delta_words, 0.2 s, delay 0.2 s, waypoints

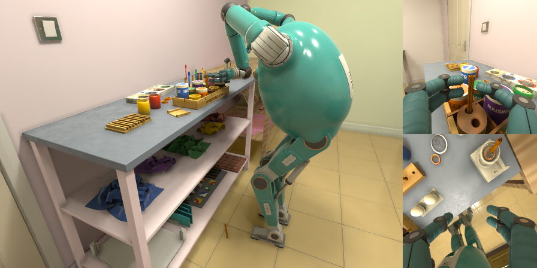R 270 124 1567, 1 100 0, 88 -1 48, 61, tips 0 -40 145, 12 38 147, -12 38 147. L 23 209 1131, -89 2 -46, -47 0 89, 18, tips 0 19 130, 12 -17 131, -12 -17 131. Base. Camera 1167, -1 41 91, 100 3 0

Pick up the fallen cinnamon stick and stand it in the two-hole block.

R right 0 tipaway 0 open 1i500500500m500499500 L up 14 near 1 open 3t500500500i500498500m500498500 B500500500
